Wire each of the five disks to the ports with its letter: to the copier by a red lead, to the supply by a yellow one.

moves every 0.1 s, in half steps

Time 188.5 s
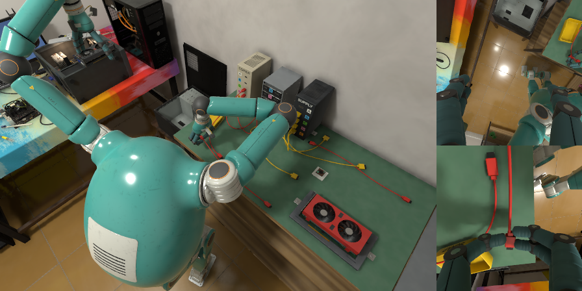C552 R473719427492599511418500442009t500487629i512513629m488514630e549660400 L378626459500600500591500458126t500575645i512426647m488426647e341605406

R587462545502554501500
R589464546500556500500
R589464546501556498500
R588464548501556498500
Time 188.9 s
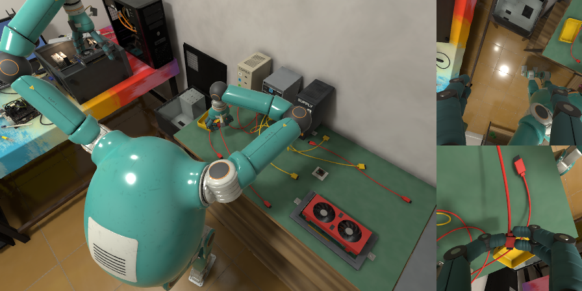C552 R493711438498599514402500481009t500487629i512513629m488514630e558655390 L378627460500600500591500458126t500575645i512426647m488426647e341605406

R588464548501556498500
R587464547501554498500
R587464547501554498500e505478483
R588466548501556498500
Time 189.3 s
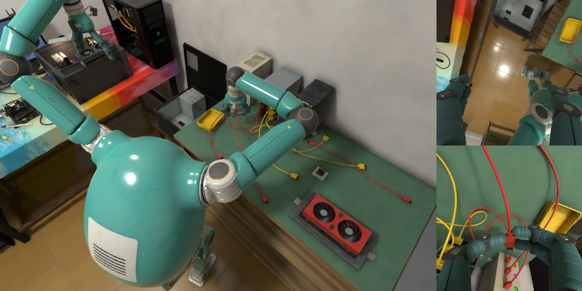C552 R513703448504599513403501523009t500487629i512513629m488514630e560651385 L378627460500600500591500458126t500575645i512426647m488426647e341606406

R588476548502556496500
R588494548502554496500t500508495i500495497
R578518548501544498500t500509495i500494497m500491496
R558542542501526498500t500507496i500495498m500493497
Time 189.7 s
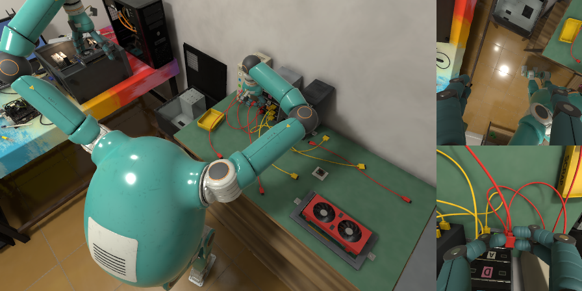C552 R532702459511599511419502559009t500487628i512513629m488514630e559651387 L378627460500600501591500458126t500575645i512426647m488426647e341605406

R540544534501510498500t500508495i500494497m500492496
R530524528i500495497
R520508519t500507496
Rm500493497
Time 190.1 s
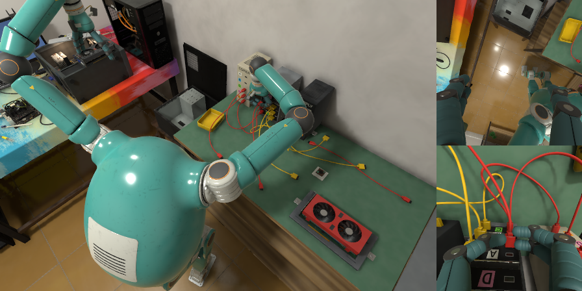C552 R539708465512599510422503563009t500487629i512513629m488514630e558655389 L378627460500600500591500458126t500575645i512426647m488426647e341605406

hold
hold
R499500502
hold
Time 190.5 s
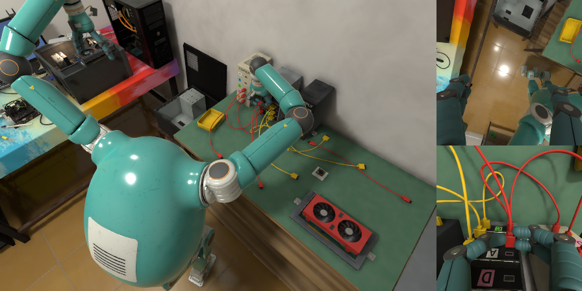C552 R539708466512599510422503562009t500487629i512513629m488514630e558655390 L378627460500600500591500458126t500575645i512426647m488426647e341605406

R502498505499504502500
R506496507497506501500
R506498507
R506500507
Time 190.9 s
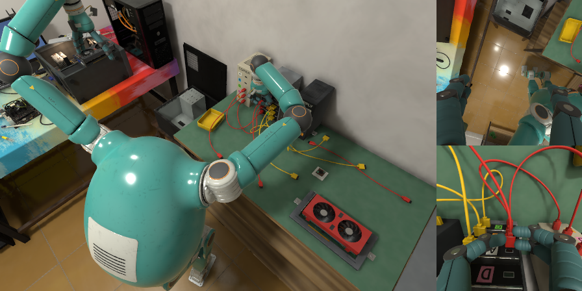C552 R540707467512599509424503564009t500487629i512513629m488514630e557655391 L378627460500600500591500458126t500575645i512426647m488426647e341605406

R506500507
R506500507
R508500508
R508500508m500492496
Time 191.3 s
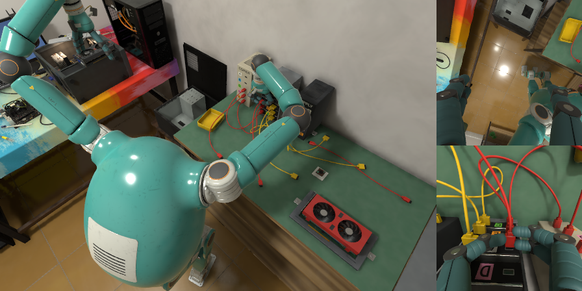C552 R541707468512599509423503564009t500487629i512513629m488514630e556655392 L378627459500600500591500458126t500575645i512426647m488426647e341605406

R508500508t500509495i500494497m500491496
Rt500510494i500493496m500490495
Rt500511493
hold
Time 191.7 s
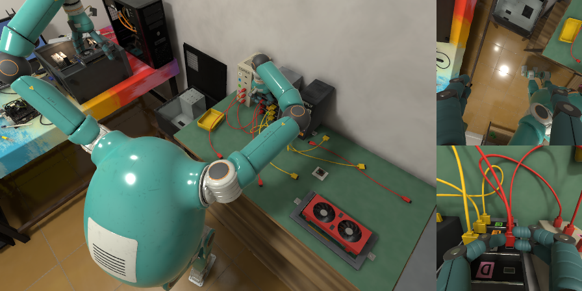C552 R541707468512599509423503564009t500487629i512512629m488514630e556655392 L378626459500600501591500458126t500575645i512426647m488426647e341605406

hold
R507502509
R510502513e495496507
R515502517e493492506
R515500517e493496506
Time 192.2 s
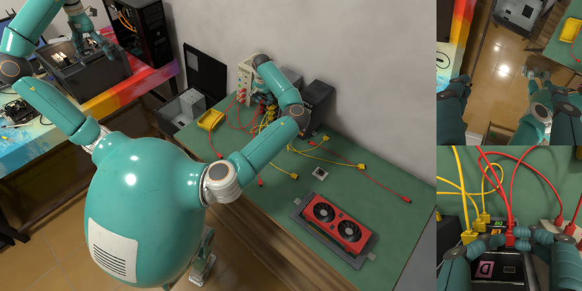C552 R542707469512599509423504564009t500487629i512512629m488514630e556655392 L378627459500600500591500458126t500575645i512426647m488426647e341606407

R516500518
R515502515
R516502518
hold
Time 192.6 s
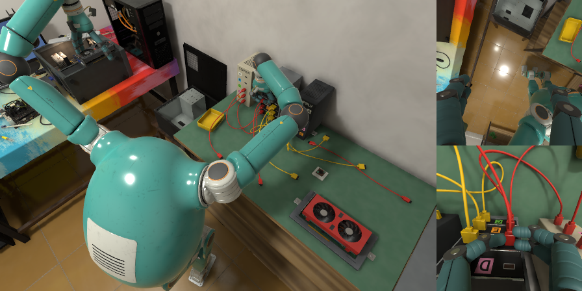C552 R543707469512599508423504564009t500487629i512512628m488514630e555654393 L378626459500600501591500458126t500575645i512426647m488426647e341605406

R514502514
R510502508
R505502504
R500502500
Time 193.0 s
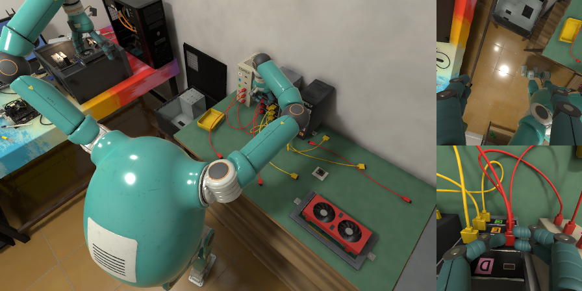C552 R543707469512599509423503564009t500487629i512512628m488514630e556654392 L378627459500600501591500458126t500575645i512426647m488426647e341605406

R498502499
R498502499
hold
Rt500509495i500495498m500492496
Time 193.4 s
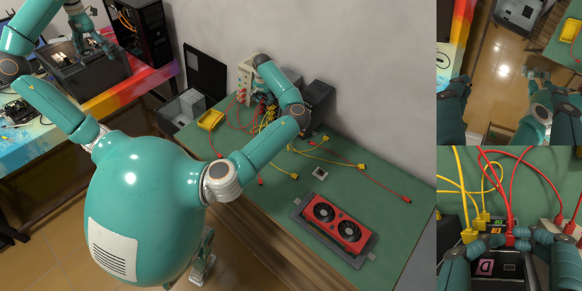C552 R543707469512599509424503564009t500487629i512512629m488514630e556654392 L378627460500600500591500458126t500575645i512426647m488426647e341605406

Rt500507496i500496499m500493497
hold
Rt500505497i500497499m500495498
Rt500501499i500499499m500499499
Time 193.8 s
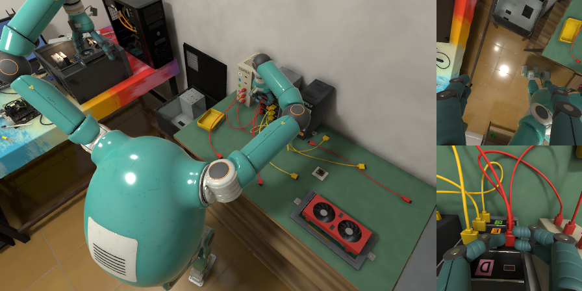C552 R542707469512599509424503564010t500486629i512513629m488514630e556654392 L378627460500600500591500458126t500575645i512426647m488426647e341605406

Rt500499500i500501499m500501500
Rt500498500i500502500m500503500
Rt500497500i500504500m500504500
Rt500494500i500506500m500506500
Rt500493500i500505500m500504500
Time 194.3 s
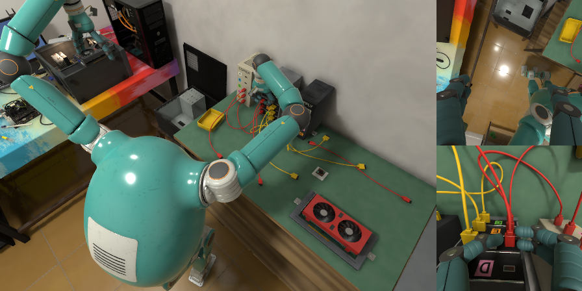C552 R542707469512599509424503564020t500481629i512517629m488519630e556654392 L378627460500600500591500458126t500575645i512426647m488426647e341605406

Ri500504501
R500500500m500501500
Rt500499501i500502501
R497496497t500500501
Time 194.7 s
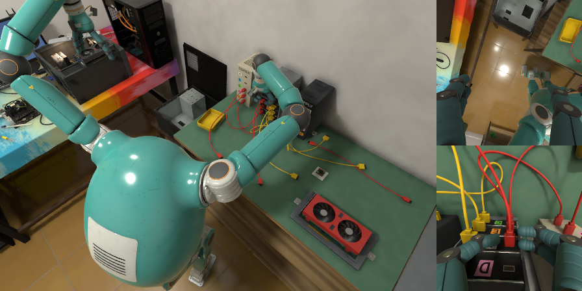C552 R542707469512599509424503564026t500478629i512520630m488521630e556654392 L378627460500600500591500458126t500575645i512426647m488426647e341605406

R489482489
R477466477500504500500
R462456462502516501500
R450458449501532503500
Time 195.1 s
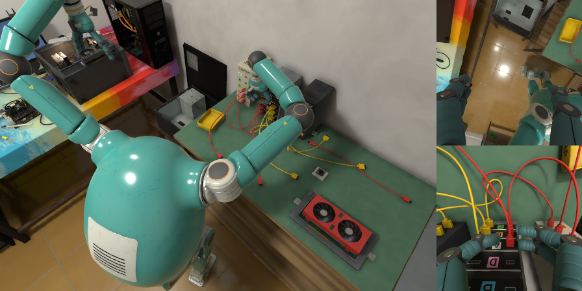C552 R536700462512599509429502571026t500478630i512521630m488521630e557651390 L378627460500600500591500458126t500575645i512426647m488426647e341605406

R441478439499548502500
R437498433499560502500e506486485
R437512433498566504500e504490491
R437520433498566504500e502494494
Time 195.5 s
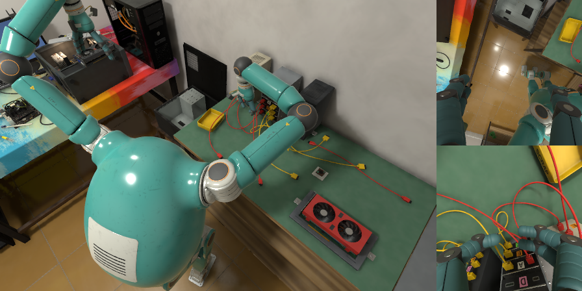C552 R522700448514599503467502595026t500478630i512521630m488521630e559648387 L378626460500600500591500458126t500575645i512426647m488426647e341606407

R436528434499564502500
R438540435499564502500
R438542435501564503500
R440542436501564503500
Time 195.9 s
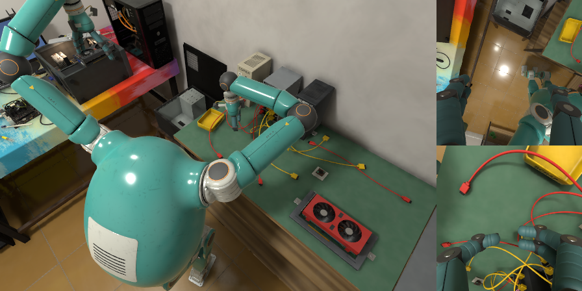C552 R508708433513599497515501599026t500478630i512521630m488521630e559649387 L378627460500600500591500458126t500575645i512426647m488426647e341605406

R440542436501564503500
R440542436501564503500e491506511
R440540436499562502500
R443538439499560502500
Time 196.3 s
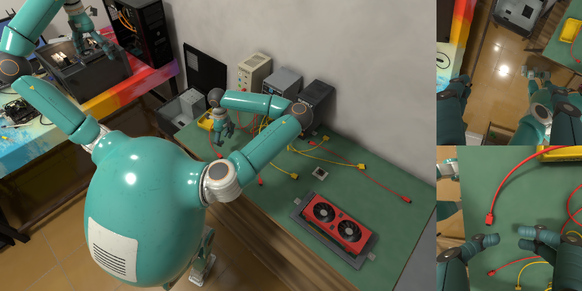C552 R495717418510599492558500581026t500478630i512521630m488521630e557651390 L378627460500600500591500458126t500575645i512426647m488426647e341606407

R451540447501552503500
R462538460502540501500
R481534479500522500500
R494528493
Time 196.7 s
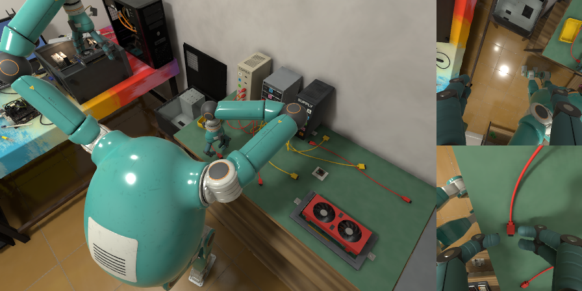C552 R488725411508599491576500565026t500478630i512521630m488521630e554655394 L378627460500600500591500458126t500575645i512426647m488426647e341606406

hold
hold
R499500502
R499500502500502500500
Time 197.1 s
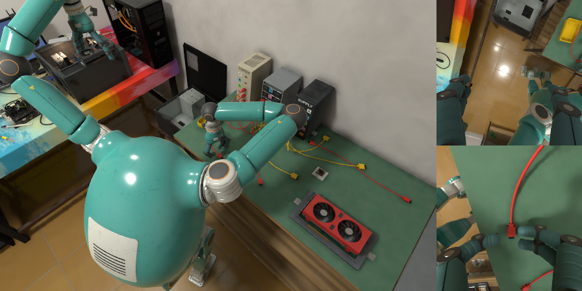C552 R488726411508599491576500565026t500478630i512521630m488521630e554657394 L378627460500600500591500458126t500575645i512426647m488426647e341606406

hold
hold
R504514500500502500500
R508528501500504500500
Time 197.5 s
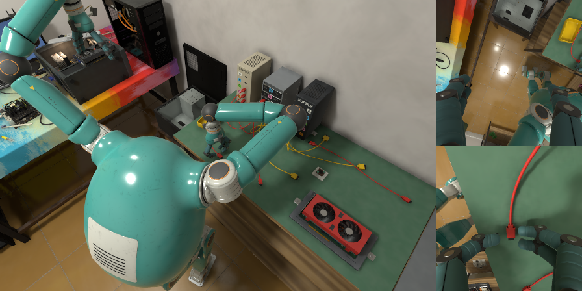C552 R489728411508599491577500563026t500478630i512521630m488521630e555657394 L378627460500600500591500458126t500575645i512426647m488426647e341606406

R506530502
R502524501
R500520500
R500514500
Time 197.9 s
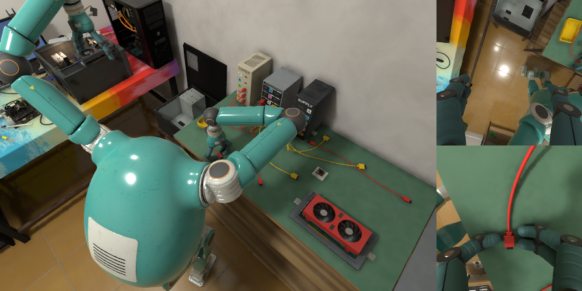C552 R489733411508599491578500563025t500478629i512520629m488521630e555661394 L378627460500600500591500458126t500575645i512426647m488426647e341606406

R500508500
Ri500501502
Rt500508501i500493502m500492500
Rt500502500i500500501m500498500
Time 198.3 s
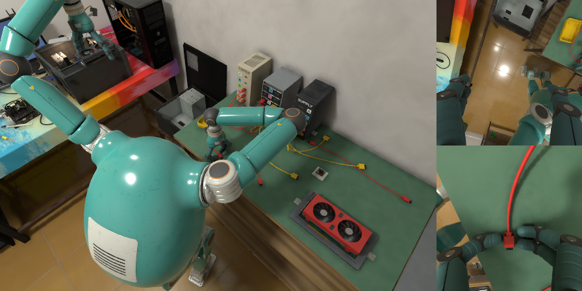C552 R489733411507599491578500563019t500481629i512518629m488518631e555661394 L378627459500600500591500458126t500575645i512426647m488426647e341606406

R500506500498500499500t500506498i500496500m500495498
Rt500510495i500493498m500492496
Rt500511494i500492497m500491495
R499504497i500493498m500492497
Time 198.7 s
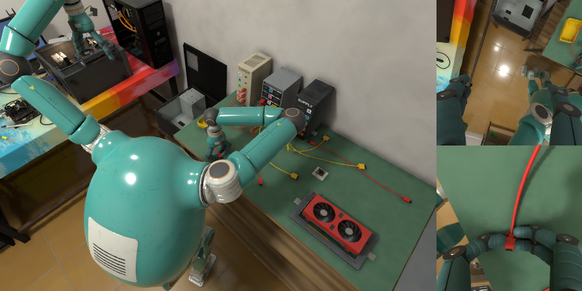C552 R489733412508599491578500563010t500487627i512514627m488515629e555661395 L378627460500600500591500458126t500575645i512426647m488426647e341606406

Rt500508496i500494499m500491497
Ri500494499
Rt500509496i500493499
Ri500493498m500490496
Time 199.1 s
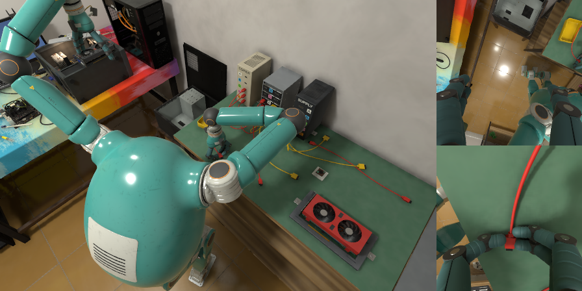C552 R489733411508599491578500563009t500487627i512513628m488515630e555661395 L378627460500600500591500458126t500575645i512426647m488426647e341606406

hold
Rt500510495i500493498m500489496
hold
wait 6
R501500498
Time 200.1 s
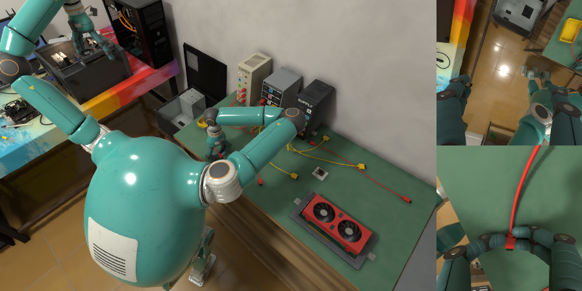C552 R489733411508599491578500563009t500487628i512512628m488515630e555661395 L378627460500600500591500458126t500575645i512426647m488426647e341606406

R500492500
R500476500t500511494i500492497m500488495e498480499
R503460503500496500500t500508496i500495498m500491496e500470496
R515444515500482500500e509462484
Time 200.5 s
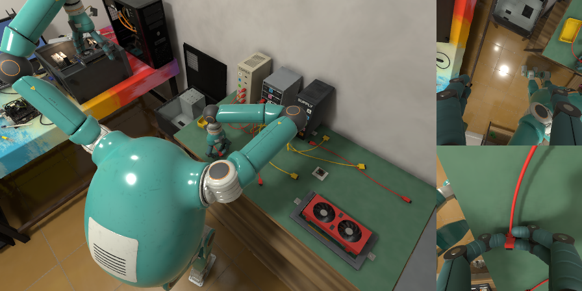C552 R490728412508599491577500564009t500487629i512511629m488514631e555658394 L378627460500600500591500458126t500575645i512426647m488426647e341606407

R530432532500464500500
R543440548498448499500
R552454557498436499500
R555460560499432497500t500509495i500494498m500490496
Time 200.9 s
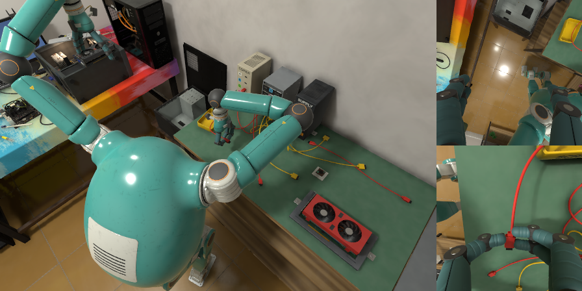C552 R499716421511599493549501587009t500487629i512512629m488514631e558651389 L378627460500600500591500458126t500575645i512426647m488426647e341606406

R555460560499432497500t500510494i500493497m500489495
R555460560499432497500t500512493i500492496
R555460560501432498500m500488494e506484485
R555462560501432498500
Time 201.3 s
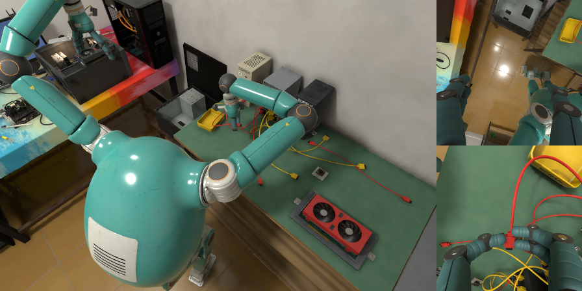C552 R511707435514599499500501600008t500487629i512511630m488514631e559649386 L378627460500600500591500458126t500575645i512426647m488426647e341606407

R555462560499432497500i500492496
R555464560499430497500
R555468560502430496500t500511493i500493496m500489494
R557478561502432496500t500510494i500494497m500490495
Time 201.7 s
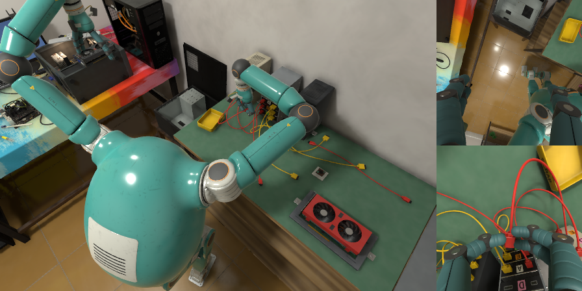C552 R523699449513599506450502587008t500487629i512511630m488514631e560648385 L378627460500600500591500458126t500575645i512426647m488426647e341606406

R559486561501436498500t500509495i500495498
R556500558501450498500t500510494i500494497e498506506
R550510551501466498500t500512493i500493496m500488494e494504508
R538510540t500511494m500489495
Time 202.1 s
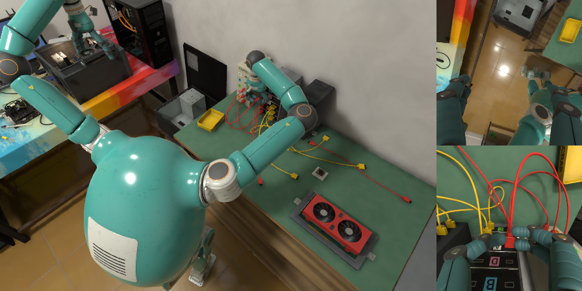C552 R535698462511599511422502562008t500487629i512511630m488514631e559649387 L378626460500600501591501458126t500575645i512426647m488426647e341605406

R523506527503494499500t500509495i500495497m500490496
R512502514503498499500
hold
R500500500
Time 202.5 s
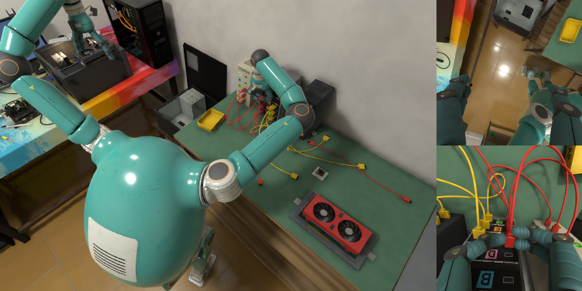C552 R539699465511599512420502560008t500487629i512511630m488514631e558650389 L378627460500600500591500458126t500575645i512426647m488426647e341605406

hold
hold
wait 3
R496500494
R491500490
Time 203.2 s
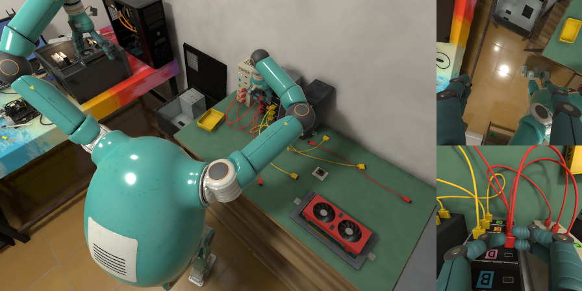C552 R538699465511599512420502560008t500487629i512511630m488514632e558650388 L378627460500600500591500458126t500575645i512426647m488426647e341605406

R490498492499502497500
R492496494
R501498503
R511498511
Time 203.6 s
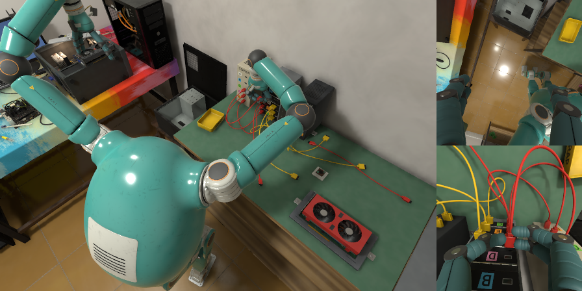C552 R537699463512599511421503561009t500487629i512511630m488514632e558650388 L378627460500600500591500458126t500575645i512426647m488426647e341605406

R512500514500502500500
R511500511
R510500508501500498500
R510500508
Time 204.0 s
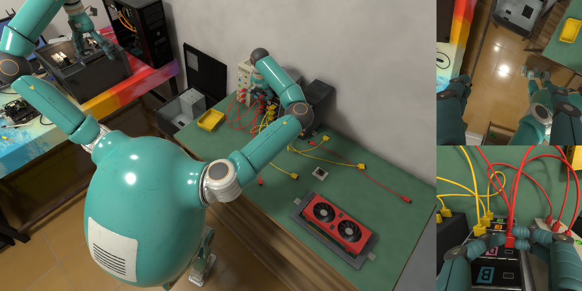C552 R540698466513599511421503561009t500487629i512511630m488514632e557650390 L378627460500600500591500458126t500575645i512426647m488426647e341605406

R507500509
R505500509
R508500508
R508500506i500494497
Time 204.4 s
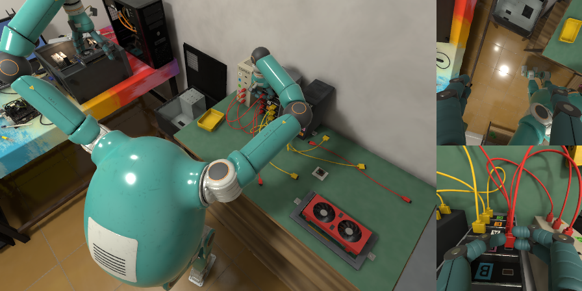C552 R541698468513599511421503561009t500487629i512512630m488514632e556650391 L378627459500600500591500458126t500575645i512426647m488426647e341605406

R508500506t500511494i500493497m500489495
Rt500512493i500492496m500488494
Rt500512492m500488493
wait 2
R510500508
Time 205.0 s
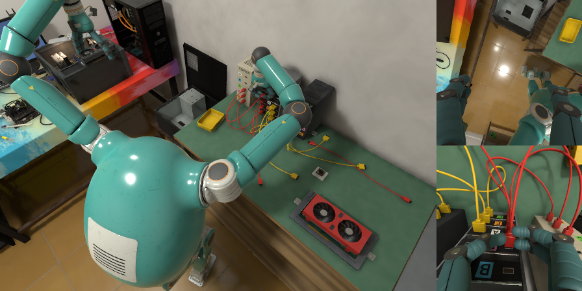C552 R541698468513599511421503561009t500487629i512512630m488514632e556650391 L378627459500600501591500458126t500575645i512426647m488426647e341605406

R512500512
R516500513
R517502516
R515502515
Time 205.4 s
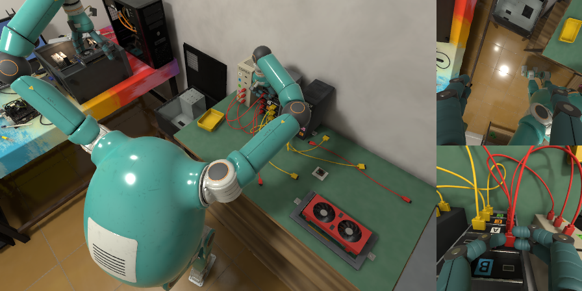C552 R542698469513599511421504561009t500487630i512512630m488514631e555651392 L378626459500600501591500458126t500575645i512426647m488426647e341605406

R517500516
R517500516
hold
R511502509t500513492i500490495
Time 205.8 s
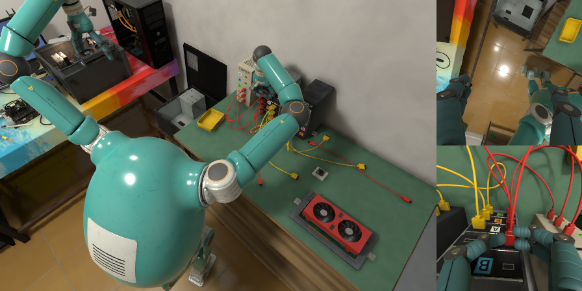C552 R543698469513599511421504561009t500487630i512513630m488514631e555651392 L378626459500600501591500458126t500575645i512426647m488426647e341605406

R507502505
R501502498
R498502495
R498502495
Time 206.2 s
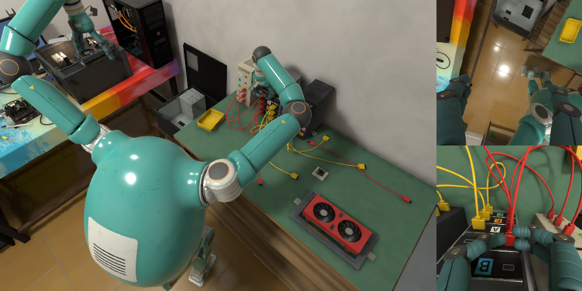C552 R542698469513598512421503561009t500487630i512512630m488514631e556651391 L378627460500600500591500458126t500575645i512426647m488426647e341605407

hold
hold
R500500500500500500500
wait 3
Rt500512493i500492496
Rt500505496i500497498m500495496
Rt500496499i500505500m500503499
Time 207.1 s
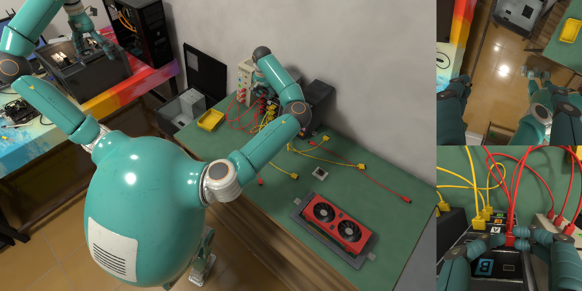C552 R542698469513598512421503561009t500487629i512513630m488514631e556651391 L378627460500600500591500458126t500575645i512426647m488426647e341605406

Rt500491500i500509501m500507499
Rt500491501i500509501m500508500
hold
Rt500498500i500502500m500502500
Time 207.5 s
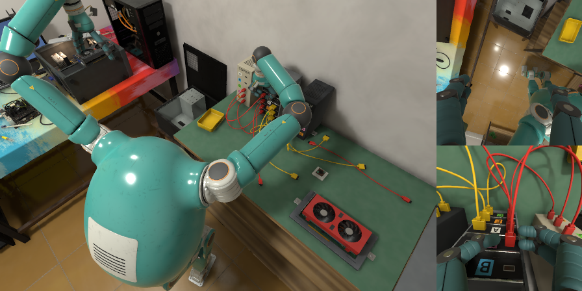C552 R542698469513598512421503561027t500478630i512521631m488522631e556651391 L378627460500600500591500458126t500575645i512426647m488426647e341605406

hold
R495494496t500496500i500504500m500504500
R485478485
R481462468499502502500i500503500m500503500
R493456445499508502500
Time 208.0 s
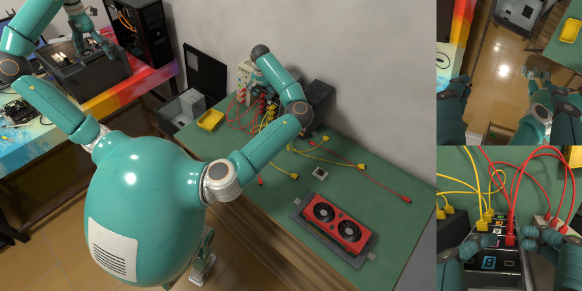C552 R540694465513598512422503562033t500474630i512525631m488525631e557649389 L378627460500600500591500458126t500575645i512426647m488426647e341605406

R512462429499514502500
R536478420499520502500
R556494417497524501500
R564502419497526501500e536496420
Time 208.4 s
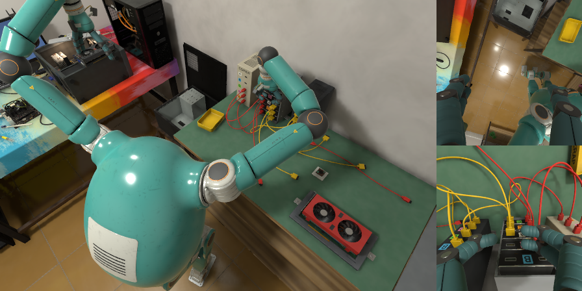C552 R545688451514599510429503571034t500474630i512525631m488525631e565646375 L378627460500600500591500458126t500575645i512426647m488426647e341605406

R566502421499526502500e530494417
R566502421499524502500e525494415
R566502421499524502500
R566502421499526502500
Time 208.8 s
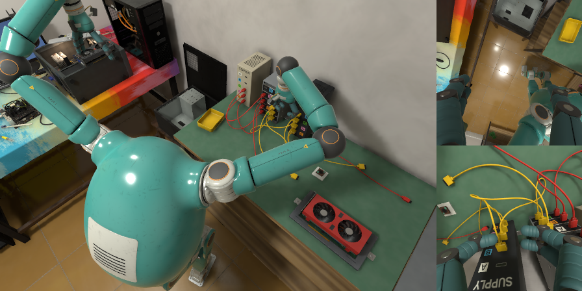C552 R562689431514599507446502584034t500474630i512525631m488525631e571645356 L378627460500600500591500458126t500575645i512426647m488426647e341605406

R567502422499526502500
R567502422499526502500
R567504424499526502500
R570508427499526502500
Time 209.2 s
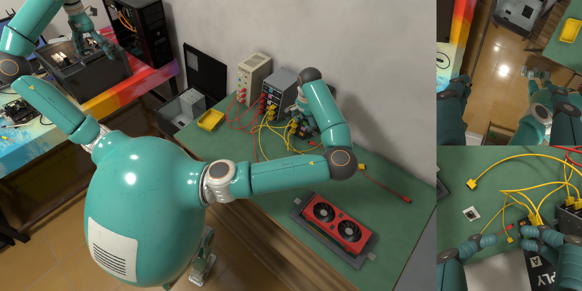C552 R576689413514599504464501593034t500474630i512525631m488525631e572645338 L378627460500600500591500458126t500575645i512426647m488426647e341605406

R576518437499524502500
R582530450499522502500
R587540463500522500500
R589544474500520500500
